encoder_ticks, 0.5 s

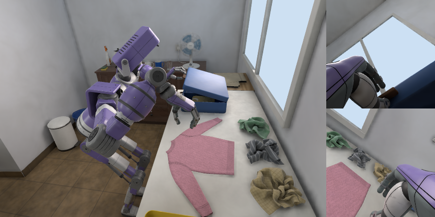R joints 115 73 -43 117 79 -100 41, 468 -324 261, -1 0 -100, 100 -7 -1, 40, tips 15 19 124, 21 75 125, 4 74 125, -13 75 122. L joints 103 117 -107 138 94 56 -23, 418 379 207, 97 -5 -25, -25 1 -97, 23, tips 15 -27 125, 21 -64 126, 4 -65 126, -13 -65 122. Torso joints 331. Base. Camera 509 -964 690, -17 85 -49, 99 15 -7
3358,2883,1557,3382,2951,909,2514,40,15,19,124,21,75,125,4,74,125,-13,75,122,3215,3376,836,3614,3119,2690,1783,23,15,-27,125,21,-64,126,4,-65,126,-13,-65,122,331,0,0,2048

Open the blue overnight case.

3355,2884,1557,3383,2950,912,2514,40,15,19,125,21,75,125,4,74,125,-12,75,122,3170,3410,1214,3635,3571,2376,1600,19,15,-31,124,21,-65,125,4,-65,126,-13,-66,122,332,0,0,2048
